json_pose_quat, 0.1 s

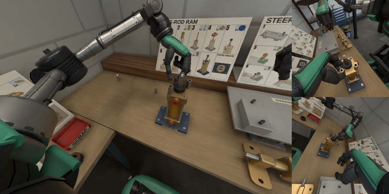R 442 -183 1121, 1 0 -100, 34 94 1, 26, tips 14 26 124, 24 67 125, 6 67 125, -10 40 66, -21 39 59. L 471 76 1047, -34 -2 -94, -4 100 0, 11, tips 17 -34 125, 24 -60 125, 4 -60 126, -10 -41 58, -22 -41 53. Base. Head 24 36. Camera 154 35 1256, 63 33 -71, 40 -91 -7
{"right": {"position": [0.442, -0.183, 1.121], "rotation": [0.007, 0.170, 0.985, 0.002], "gripper": 0.026, "thumb": [0.014, 0.026, 0.124], "index": [0.024, 0.067, 0.125], "middle": [0.006, 0.067, 0.125], "ring": [-0.010, 0.040, 0.066], "little": [-0.021, 0.039, 0.059]}, "left": {"position": [0.471, 0.076, 1.047], "rotation": [0.170, 0.020, -0.985, 0.005], "gripper": 0.011, "thumb": [0.017, -0.034, 0.125], "index": [0.024, -0.060, 0.125], "middle": [0.004, -0.060, 0.126], "ring": [-0.010, -0.041, 0.058], "little": [-0.022, -0.041, 0.053]}, "base": [0.000, 0.000, 0.000], "head": [0.420, 0.630]}

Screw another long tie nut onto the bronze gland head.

{"right": {"position": [0.441, -0.183, 1.121], "thumb": [0.015, 0.026, 0.124], "ring": [-0.010, 0.040, 0.065]}, "left": {"position": [0.469, 0.078, 1.048], "rotation": [0.169, 0.245, -0.954, 0.045], "gripper": 0.014, "thumb": [0.016, -0.033, 0.124], "index": [0.024, -0.062, 0.125], "middle": [0.004, -0.062, 0.126], "little": [-0.021, -0.041, 0.052]}}
